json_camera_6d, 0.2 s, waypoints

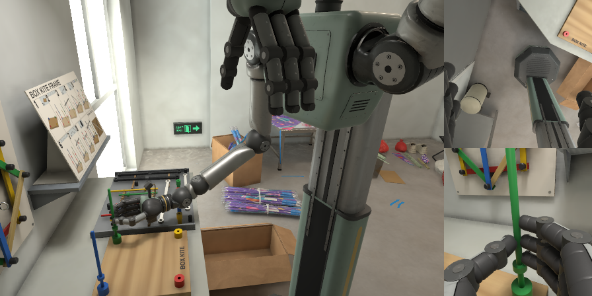R -338 226 911, -83 19 -53, -56 -33 76, 2, tips 0 -10 144, 23 9 146, 0 9 146, -23 9 146. L 43 -80 374, -2 93 38, -47 -34 81, 126, tips 0 76 145, 23 -74 147, 0 -74 147, -23 -74 147. Base. Camera 670, 2 -93 -38
{"right": {"position": [-0.338, 0.226, 0.911], "rotation": [0.026, -0.925, -0.379, -0.559, -0.328, 0.761], "gripper": 0.002, "thumb": [0.000, -0.010, 0.144], "index": [0.023, 0.009, 0.146], "middle": [0.000, 0.009, 0.146], "ring": [-0.023, 0.009, 0.146]}, "left": {"position": [0.043, -0.080, 0.374], "rotation": [-0.881, 0.165, -0.443, -0.473, -0.341, 0.812], "gripper": 0.126, "thumb": [0.000, 0.076, 0.145], "index": [0.023, -0.074, 0.147], "middle": [0.000, -0.074, 0.147], "ring": [-0.023, -0.074, 0.147]}, "base": [0.000, 0.000, 0.000]}

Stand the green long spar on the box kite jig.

{"right": {"position": [-0.337, 0.236, 0.916], "rotation": [0.019, -0.924, -0.382, -0.560, -0.327, 0.762], "gripper": 0.000, "thumb": [0.000, 0.014, 0.131], "index": [0.023, -0.004, 0.140], "middle": [0.000, -0.004, 0.140], "ring": [-0.023, -0.005, 0.140]}, "left": {"position": [0.044, -0.080, 0.374], "rotation": [-0.881, 0.165, -0.443, -0.473, -0.341, 0.813], "gripper": 0.126, "thumb": [0.000, 0.076, 0.145], "index": [0.023, -0.074, 0.147], "middle": [0.000, -0.074, 0.147], "ring": [-0.023, -0.074, 0.147]}, "base": [0.000, 0.000, 0.000]}
